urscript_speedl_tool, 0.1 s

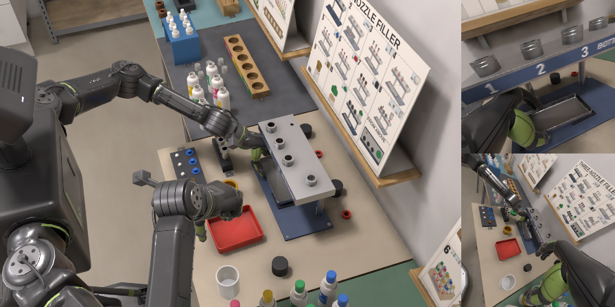R -74 834 577, 0 100 -1, 56 1 83, 72, tips 15 3 125, 24 90 126, 6 90 126, -10 40 66, -22 39 59. L 68 1111 944, 28 91 -31, -94 19 -27, 45, tips 16 -14 124, 23 -68 124, 6 -80 126, -10 -43 56, -22 -42 51. Base. Camera 1151, -4 74 67, 100 5 0

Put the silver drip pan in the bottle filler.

speedl(in_tool([0.000, 0.000, 0.000, 0.00, 0.00, 0.00]), a=5) # right
rq_move(62) # right
set_thumb([0.000, 0.000, 0.000]) # right
set_index([0.000, 0.000, 0.000]) # right
set_middle([0.000, 0.000, 0.000]) # right
set_ring([0.000, 0.000, 0.000]) # right
set_little([0.000, 0.000, 0.000]) # right
speedl(in_tool([0.011, 0.016, 0.021, 0.00, 0.00, 0.00]), a=5) # left
rq_move(175) # left
set_thumb([0.000, 0.000, 0.000]) # left
set_index([0.000, 0.000, 0.000]) # left
set_middle([0.000, 0.000, 0.000]) # left
set_ring([0.000, 0.000, 0.000]) # left
set_little([0.000, 0.000, 0.000]) # left
set_base([0.000, 0.000, 0.00])
